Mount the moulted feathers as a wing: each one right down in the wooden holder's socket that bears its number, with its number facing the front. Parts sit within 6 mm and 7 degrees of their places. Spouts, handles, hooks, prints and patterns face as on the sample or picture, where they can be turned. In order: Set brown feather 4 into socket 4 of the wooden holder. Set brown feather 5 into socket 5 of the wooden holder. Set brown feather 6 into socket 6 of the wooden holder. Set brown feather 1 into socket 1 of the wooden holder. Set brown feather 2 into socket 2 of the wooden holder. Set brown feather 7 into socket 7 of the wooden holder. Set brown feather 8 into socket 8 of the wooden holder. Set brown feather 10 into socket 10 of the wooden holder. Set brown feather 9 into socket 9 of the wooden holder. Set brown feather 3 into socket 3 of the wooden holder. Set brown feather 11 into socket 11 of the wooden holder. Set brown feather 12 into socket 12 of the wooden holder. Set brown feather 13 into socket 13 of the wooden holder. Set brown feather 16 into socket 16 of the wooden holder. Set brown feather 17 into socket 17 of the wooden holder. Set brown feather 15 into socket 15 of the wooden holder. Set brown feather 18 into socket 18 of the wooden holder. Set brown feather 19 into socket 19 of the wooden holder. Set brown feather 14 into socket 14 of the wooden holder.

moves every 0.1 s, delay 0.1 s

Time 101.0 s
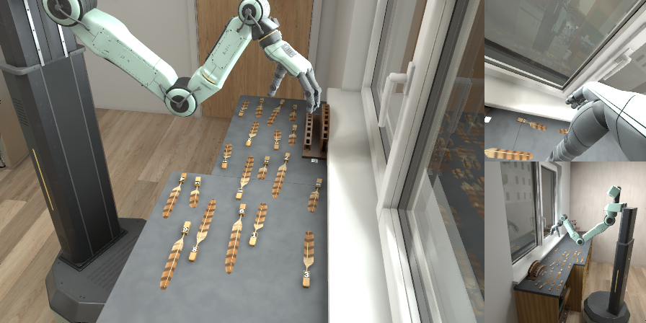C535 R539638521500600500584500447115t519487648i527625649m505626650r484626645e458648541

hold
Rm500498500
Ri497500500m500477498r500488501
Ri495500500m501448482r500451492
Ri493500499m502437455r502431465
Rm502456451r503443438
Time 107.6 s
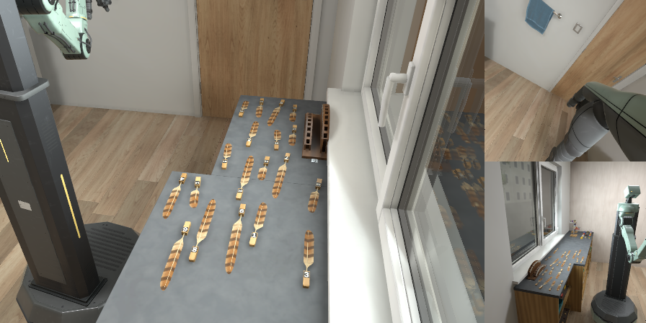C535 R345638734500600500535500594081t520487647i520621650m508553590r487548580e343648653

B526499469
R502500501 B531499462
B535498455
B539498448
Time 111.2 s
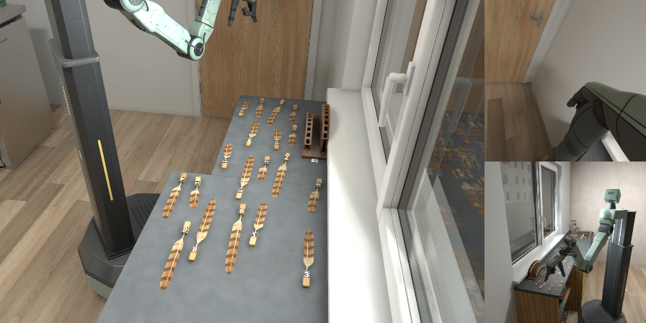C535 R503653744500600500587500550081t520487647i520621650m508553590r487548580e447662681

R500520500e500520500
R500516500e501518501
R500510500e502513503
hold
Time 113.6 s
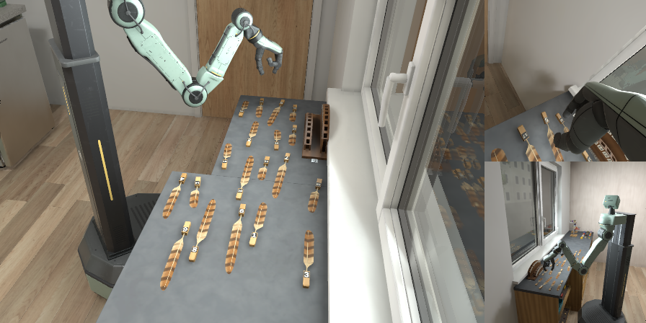C535 R529680660501600501597499526019t520529649i520581650m508552589r487548580e451692634

R486515436499508501500t500502500m500500501
R482514436499508500500t501508499i501494499m500500499r500500499
R479514437499508500500t500501500i500501500m500500499r500500501
R477514439499508501500t500499500m500500501
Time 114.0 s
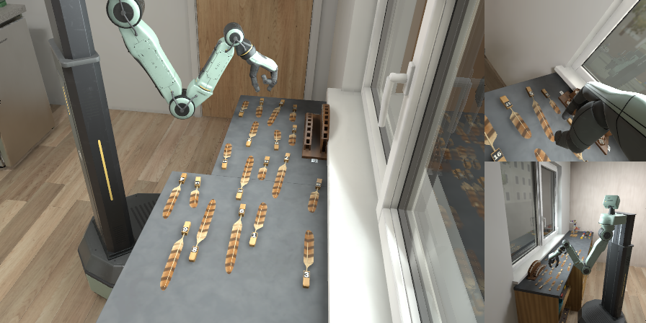C535 R521687628501600501599499513014t520533648i521578650m508552589r487548579e440698621

R475513440499508501500m500500501
R473513440499508500500t500499500
R471513442499508500500
R469512444499508501500
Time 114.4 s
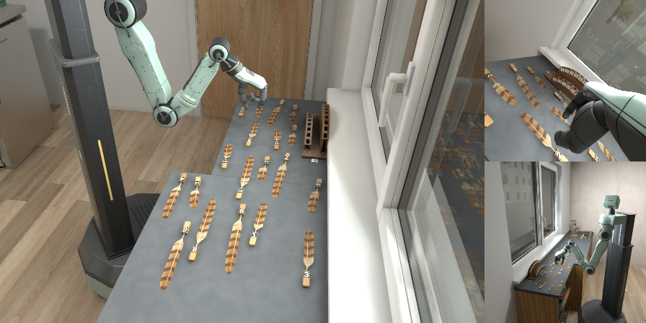C535 R510692605501600501600499502017t520531648i521581650m508552590r487548580e427702614

R469512446499507501500
R469511448499507501500
R468511450499507501500
R467511452499506501500
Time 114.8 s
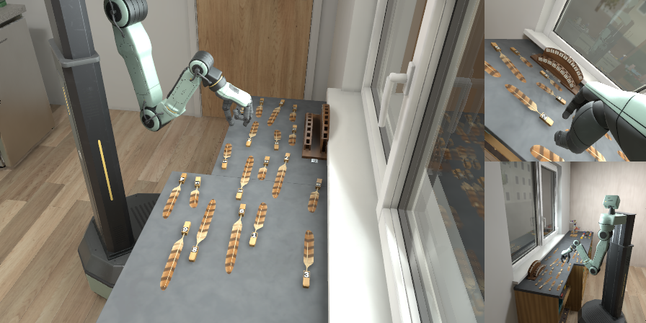C535 R496697582500600501600500491017t520531648i520581650m508552590r487548580e417704611

R466511453499506501500
R465511454499506501500
R464511454499505501500
R463511454500505501500
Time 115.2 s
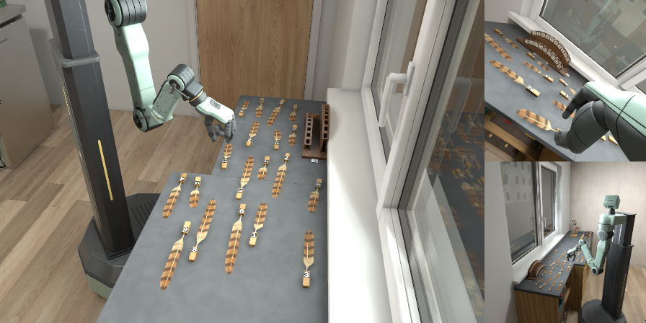C535 R480702562501600500599499483017t520531648i520581650m508552590r487548580e410704610

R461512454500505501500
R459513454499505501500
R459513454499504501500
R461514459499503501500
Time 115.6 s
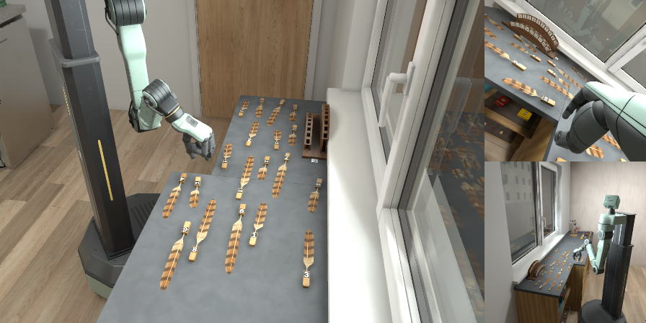C535 R460708540501600501597499476017t520531648i520581650m508552590r487548580e408704606

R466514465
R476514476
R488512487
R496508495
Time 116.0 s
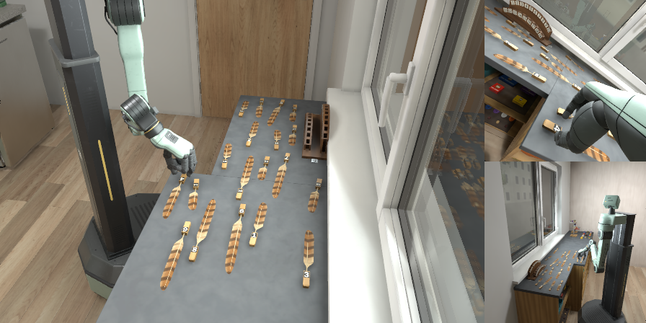C535 R452713531501600500597499475017t520531648i520581650m508552590r487548580e406704604

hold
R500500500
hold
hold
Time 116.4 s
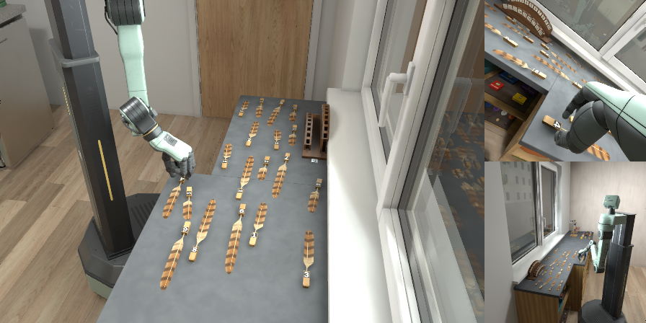C535 R451714531500600500597500475017t520531648i520581650m508552590r487548580e406704604

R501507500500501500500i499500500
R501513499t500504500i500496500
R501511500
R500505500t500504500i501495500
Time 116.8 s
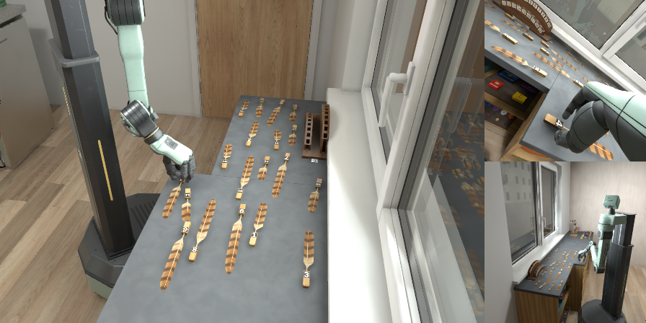C535 R452718531500600500597500474013t520534648i520578650m508552590r487548580e405704606

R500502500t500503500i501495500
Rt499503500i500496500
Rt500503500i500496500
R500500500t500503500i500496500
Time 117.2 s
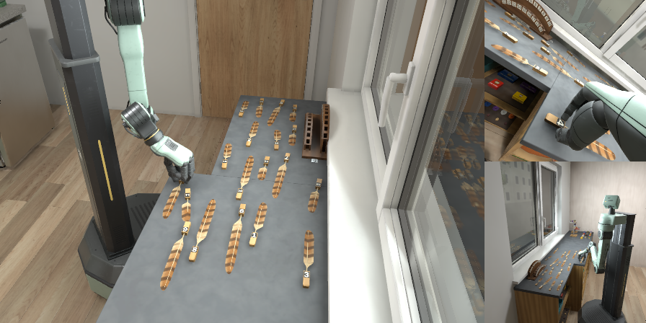C535 R452718531500600500597500474006t519537648i521573650m508552590r487548580e405704606

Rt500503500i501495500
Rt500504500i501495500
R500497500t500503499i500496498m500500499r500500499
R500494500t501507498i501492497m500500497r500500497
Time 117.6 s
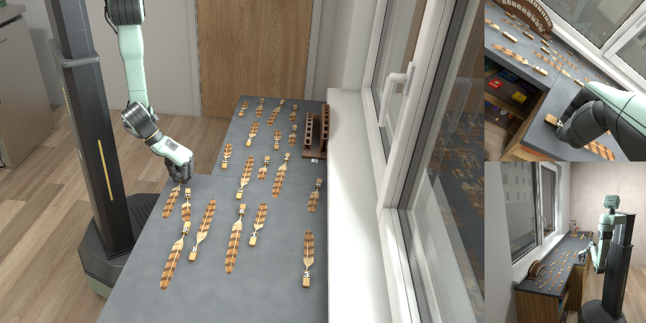C535 R452717531500600500597500474004t520539649i521570650m508552589r487548579e405704606

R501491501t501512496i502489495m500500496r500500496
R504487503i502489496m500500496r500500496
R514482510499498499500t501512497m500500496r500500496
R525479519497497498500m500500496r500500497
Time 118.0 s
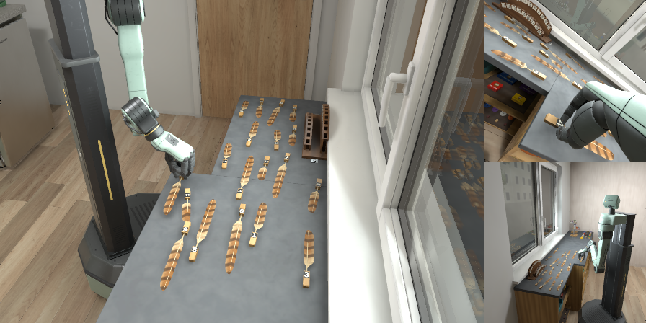C535 R455712532501600499597499475002t520540648i522570649m508553584r487548575e406704604

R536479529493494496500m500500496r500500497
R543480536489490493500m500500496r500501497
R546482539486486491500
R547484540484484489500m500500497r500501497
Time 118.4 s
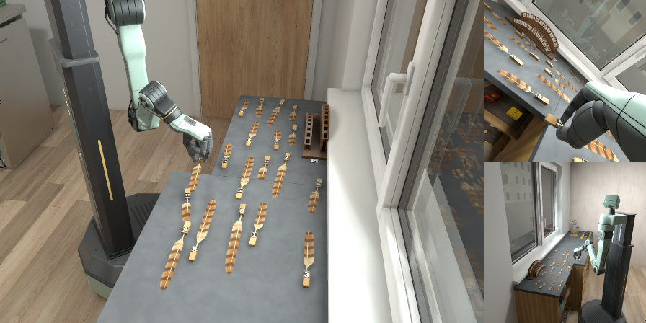C535 R473703546510598484599488490002t520540648i522570649m508553580r487549571e406705612

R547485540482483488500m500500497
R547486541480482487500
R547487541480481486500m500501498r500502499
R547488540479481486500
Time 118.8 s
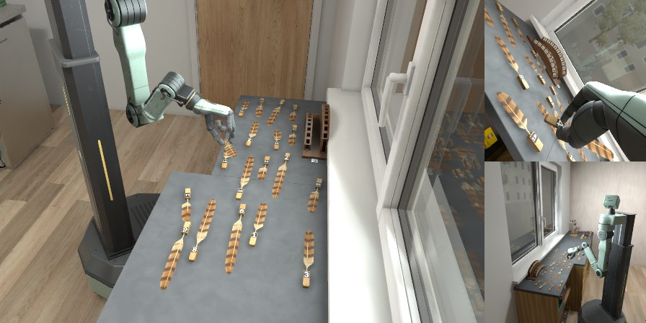C535 R495696564534587463594473522003t520540648i522570649m508553577r487550568e400705623

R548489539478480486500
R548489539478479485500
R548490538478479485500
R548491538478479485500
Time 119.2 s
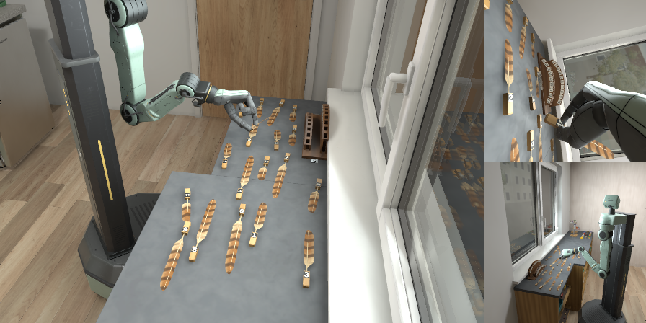C535 R517690580562562452576469558003t520540648i522570649m508554576r487551568e396705624

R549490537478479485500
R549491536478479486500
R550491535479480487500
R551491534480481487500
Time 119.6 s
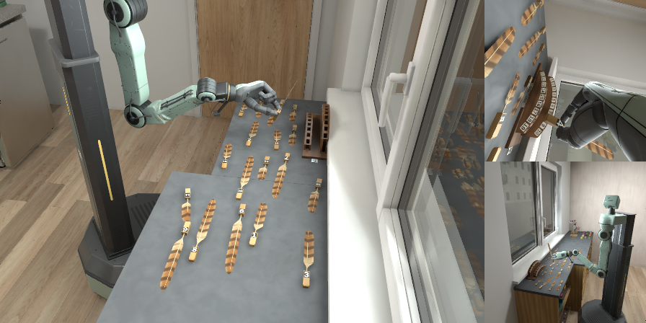C535 R539685597585532458549481585003t520540648i522570649m508554576r487551568e404705620

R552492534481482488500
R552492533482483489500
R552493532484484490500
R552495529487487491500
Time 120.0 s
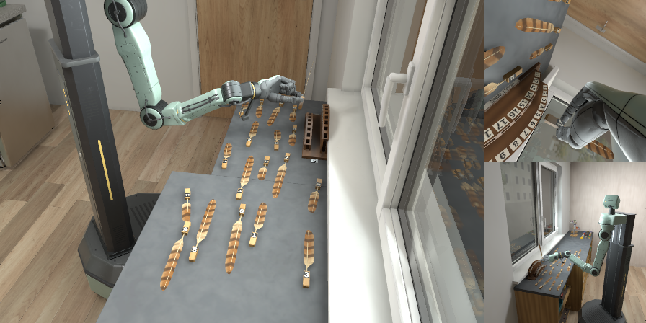C535 R562680613597508476524500597003t520540648i522570649m508554576r487551568e423703615

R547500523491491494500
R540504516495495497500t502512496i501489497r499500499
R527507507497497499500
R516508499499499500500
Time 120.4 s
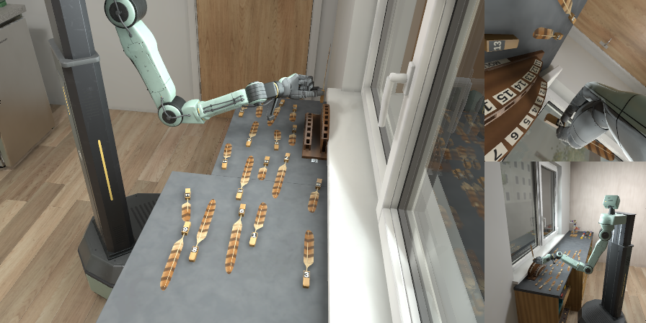C535 R580681621599500485515508598002t520541648i521571650m508554576r486551567e437699614

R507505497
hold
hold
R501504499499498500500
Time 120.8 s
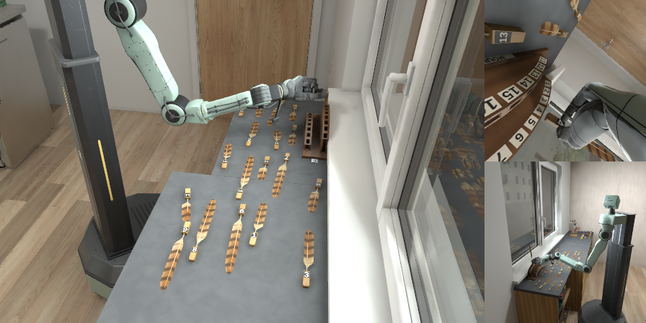C535 R581682620599500484516508598002t520541648i521571650m508554576r486551567e439698614

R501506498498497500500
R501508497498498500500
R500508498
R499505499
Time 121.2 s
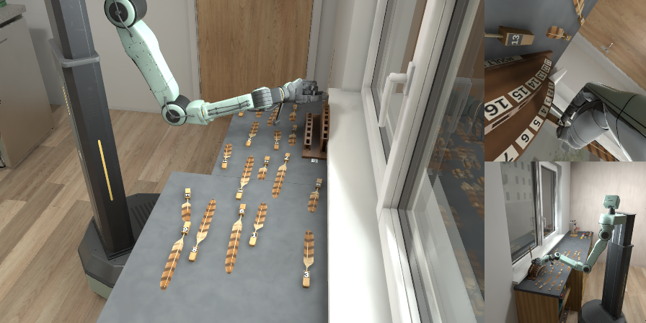C535 R582685619599499487513510599002t520541648i521571650m508554576r486551567e439698613

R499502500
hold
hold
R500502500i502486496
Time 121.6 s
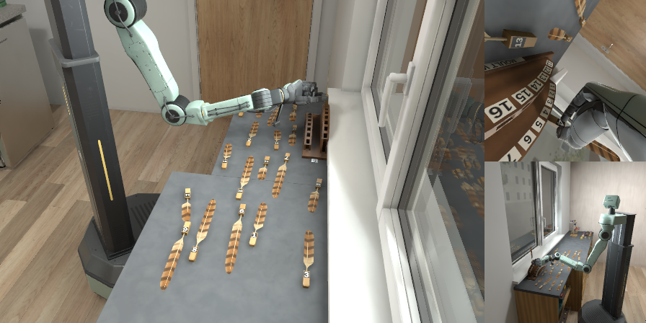C535 R581685619599499487513510599002t520541648i521571650m508554576r486551567e439698613

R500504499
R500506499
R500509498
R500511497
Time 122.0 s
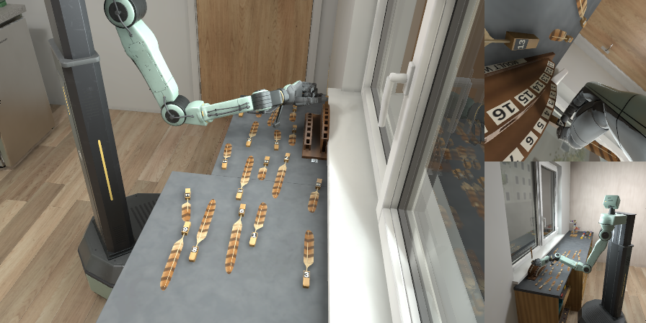C535 R581687619599499487513510599002t519541648i521571651m508554576r486551567e439698613

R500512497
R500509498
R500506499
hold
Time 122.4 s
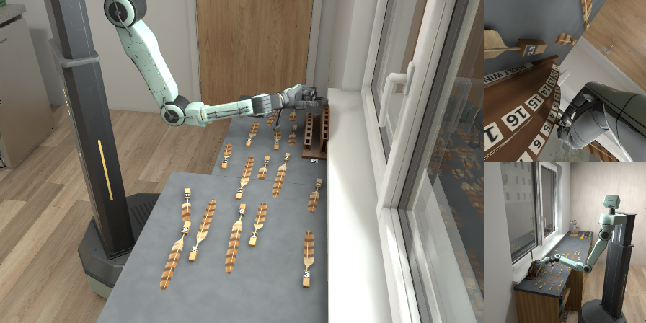C535 R581690619599499488512510599002t519541648i521571651m508554576r486551567e438698613

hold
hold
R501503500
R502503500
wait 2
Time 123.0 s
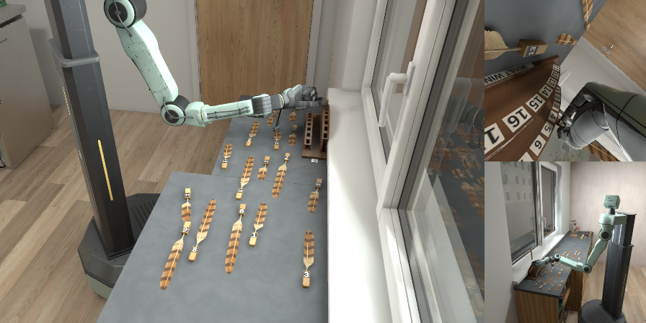C535 R582690619599499487513510599002t518541648i521571651m508554576r486551567e439698613

hold
R500503500t502506499i501493498
R499502500t501500500i500499500
R497502500t500499500i500501500
R495500501
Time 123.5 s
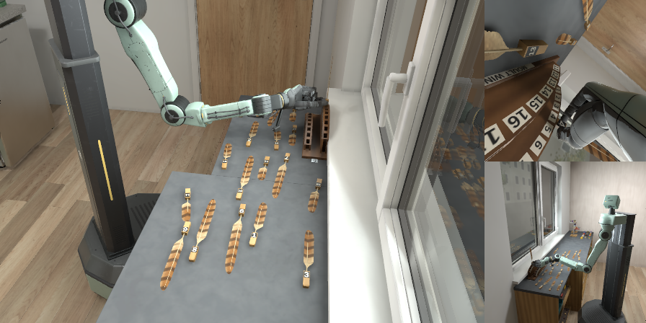C535 R581690619599499487513510599004t518540648i521572651m508554576r486551567e438698613

R492498502t500499500i500501500
R488496505
R481498512503499502500t500494500i499507499m500499506r500498505
R476500519507498506500t501491500i499509499m500499505r500499506
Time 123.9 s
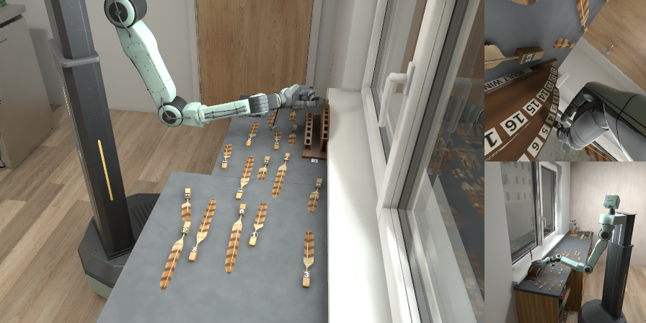C535 R577690620599500487512509599005t518539648i521573651m508554576r486551567e433700614

R479501521510499512500t501493501i499507500m500499509r500500508
R485501521512500516500t501497501r501499507
R488502520514501518500m500501505
R490503519514502519500t500501500m500500503r500499503
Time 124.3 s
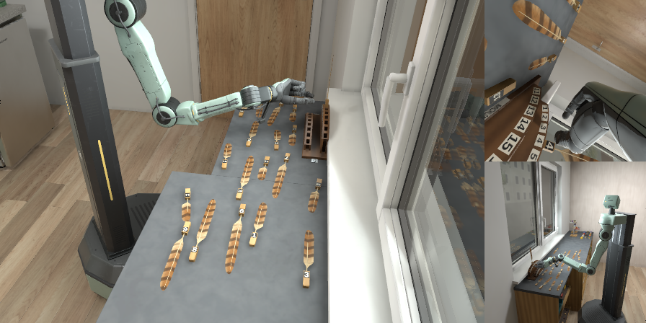C535 R568691630597521490511496599017t519531649i520581651m508552586r486549577e429701617

R491502519514504520500m499500503
R492502517514506520500r500500501
R493502517514508520500
R493502517515509519500m500500501
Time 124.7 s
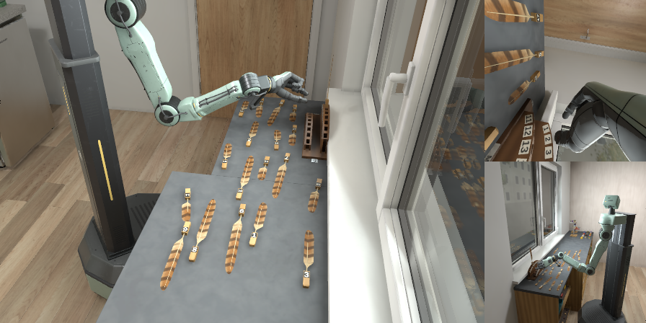C535 R564694637585551491522480595016t519532649i520581651m508552589r486549579e432700618

R494502517515511519500
R495503517515513520500
R495503517515515520500
R495503517515516519500
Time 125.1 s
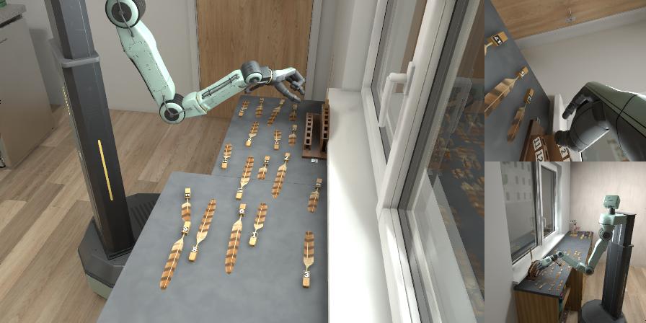C535 R560696645565576491547470583016t519532649i520581651m508552589r487549579e437699621

R495503516515518518500
R495504516515520517500
R495505517515521516500
R494506517515523515500
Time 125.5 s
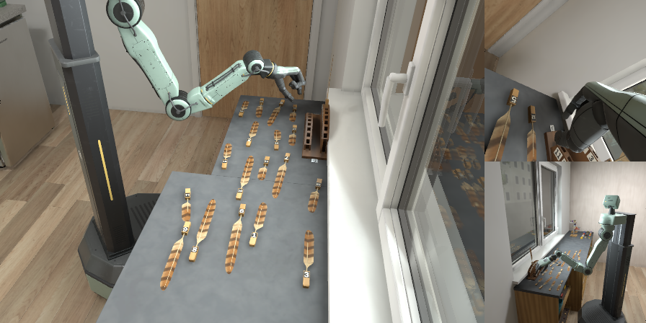C535 R557699652540592496575470558016t519532649i520581651m508552589r487549579e441697625

R494506516515525515500
R493506517514525514500
R492507517513526512500
R491509518513528511500
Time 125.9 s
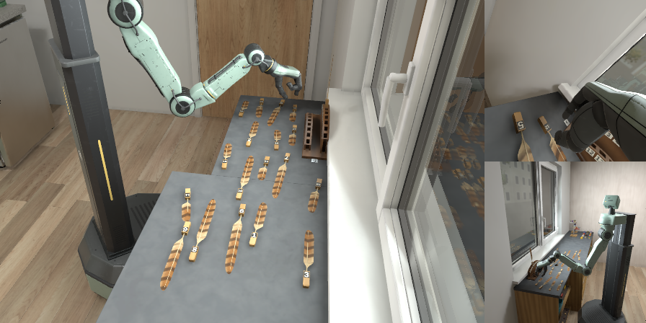C535 R553702660519598506596480520016t519532649i520581651m508552589r487549579e443696630

R490511519513528509500
R490512519511528508500
R490515518509526507500
R491517517506521506500
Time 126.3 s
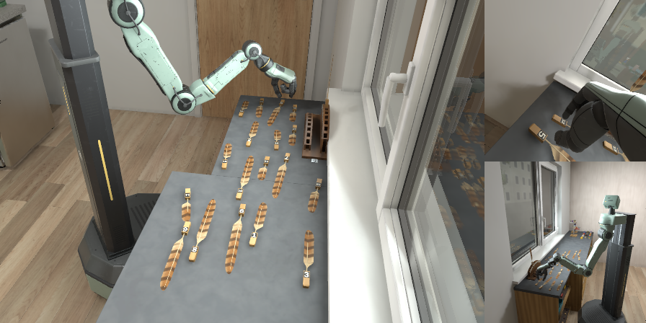C535 R548708669510598519596496471016t519532649i520581651m508552589r487549579e442696636

R493518512503514505500
R496515506500507504500
R498509501
R500503500
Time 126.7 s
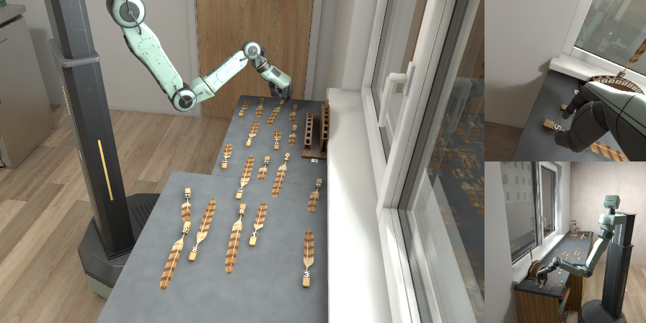C535 R546714673507598520591502458016t519532649i520581651m508552589r487549579e441696638

R500501500
hold
Ri500497500
R500504500500500501500t500504500i500494500
R500511499500499501500t500505500i501493500
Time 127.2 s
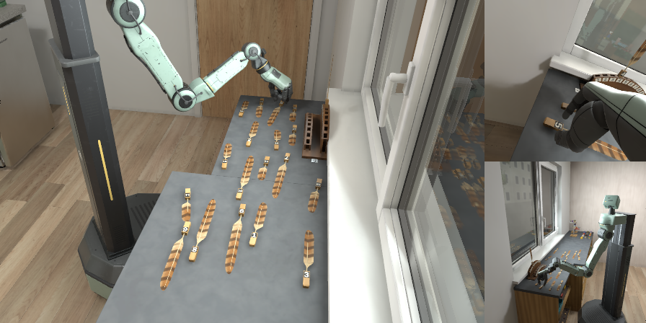C535 R546715673507598519591502458015t519532649i520580651m508552589r487549579e441696638

R501512499t500505500i501492500
R501507499t500504500i501493500
R500502500t500504500i501493500
Rt500505500i501492499
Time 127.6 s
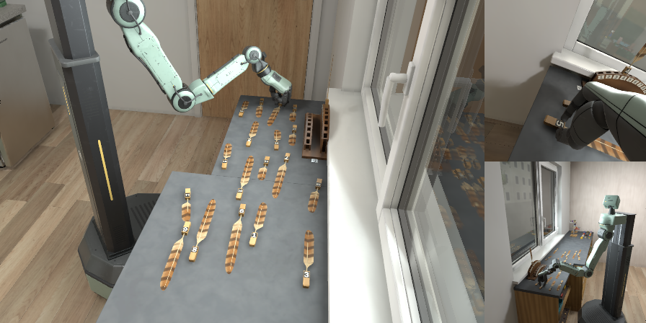C535 R546718672506598520591502459005t519538649i521571651m508552590r487549579e441696637

Rt500503499i501493498
Rt501510497i502487495m500500497r500500498
Rt502516494i503482493m500500496r500500496
Rt502519494i503481493m500500496
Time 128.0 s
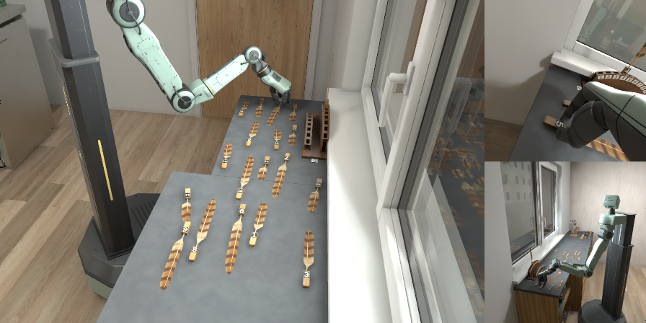C535 R546718672506598519591502459003t519539649i522568651m508552588r487549578e440696637

R500500500m500500496r500500497
R500497500m500500496r500500497
R500493500501500500500m500500496r500500497
R500488499502500498500t501513496i502487495m500500496r500501497
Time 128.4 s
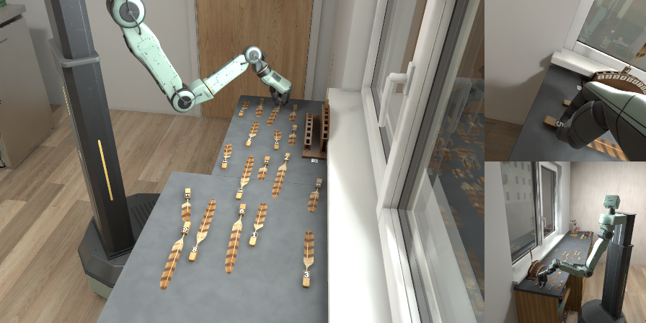C535 R546718673506598520591502459002t519539648i522568651m508552583r487549573e441696637

R500482494501498495500t501509498i501491497m500500496r500501497
R501475488500494493500m500500496r500501497
R503471481497487492500m500501497r500501497
R505471475493479491500
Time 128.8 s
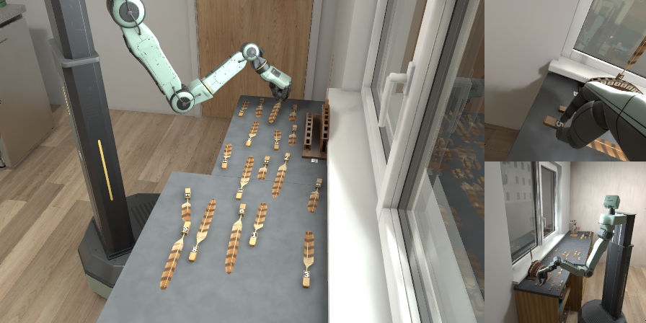C535 R546709669513597521594495465003t519538649i522569651m508553578r487550570e439697634

R506474473489474489500t502511497i502489497m500501499r500501498
R506477474487473488500t502513496i502487496
R505480475485474488500t502515496i503485495
R505483476484475487500t502517495i503483494
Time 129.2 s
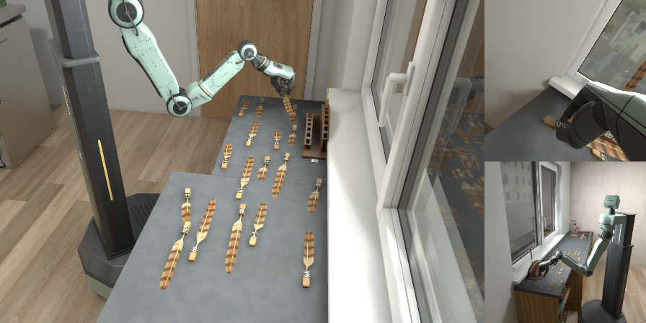C535 R549697657523597511597477506003t519539649i522569651m508554576r487551567e438698628

R506485477483476486500t502519494i503481493
R506486478482478485500t502518494
R506487478482479485500
R506489478482481484500
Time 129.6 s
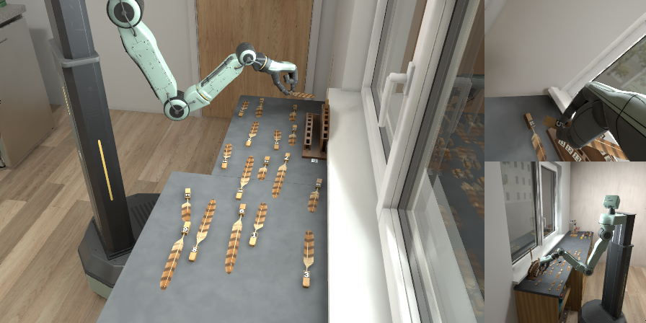C535 R553690647542591497581464546003t519539648i522568651m508554576r487551567e437699623

R507490478482482484500
R507490479482483484500
R509490479482485483500
R510492478482487482500
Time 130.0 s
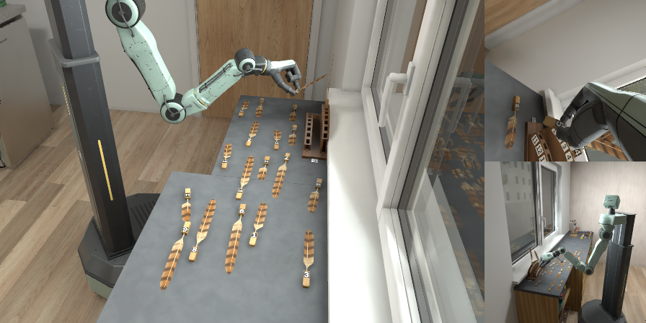C535 R557685637565575488555464575003t519539648i522569651m508554576r487551567e435700619

R511493477482488482500
R512493477482489482500
R513493477482491482500
R516494476483493482500t503514496i503484494m500500499r500501500
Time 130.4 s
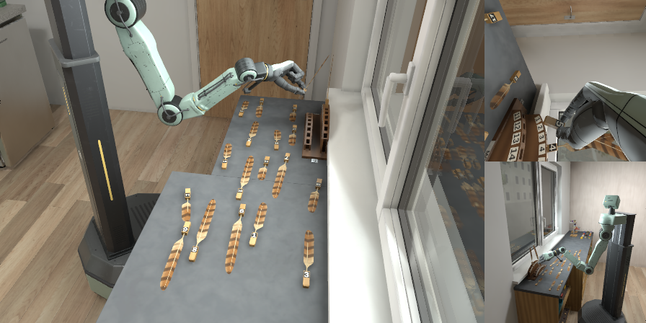C535 R564680625587547484530477593003t519539648i522569651m508554576r487551567e434700615

R520496475483494482500t502509498i502490497
R524498475484495484500t501508498
R527503476487497489500t501509498i501491497
R526507481491499494500
